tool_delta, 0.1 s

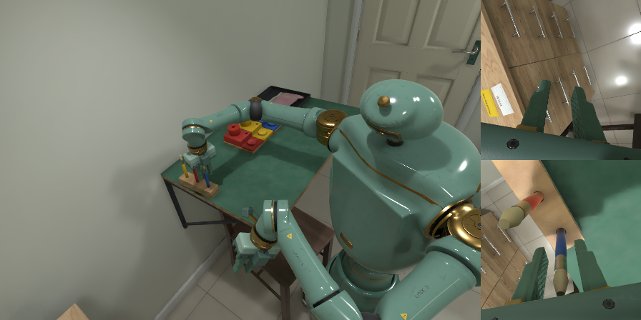R -222 726 787, 0 100 0, 79 0 61, 32. L -77 713 383, -49 86 -13, 83 50 22, 25. Base. Camera 1782, -8 65 76, 99 12 0

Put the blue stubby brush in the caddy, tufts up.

R500501506500500500495 L500500500 B500500500
